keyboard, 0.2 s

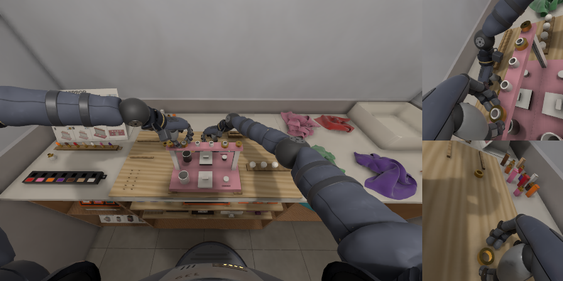R -12 616 529, -9 99 -11, -86 -2 50, 35, tips 15 22 124, 24 72 125, 6 72 125, -10 40 66, -21 39 59. L -109 413 362, 2 100 2, -71 2 -70, 22, tips 16 -29 124, 24 -67 125, 7 -66 125, -10 -43 56, -22 -41 51. Base. Head 0 48. Camera 1455, 0 74 67, 100 0 0

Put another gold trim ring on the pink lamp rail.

R> f7 L> x15
